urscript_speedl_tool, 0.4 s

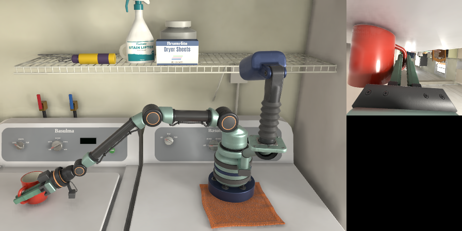R -527 599 814, -90 42 -16, 17 0 -99, 11. Camera 649, 0 35 94, 100 1 0

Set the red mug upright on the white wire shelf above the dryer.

speedl(in_tool([0.000, 0.000, 0.000, 0.00, 0.00, 0.00]), a=5)
rq_move(254)
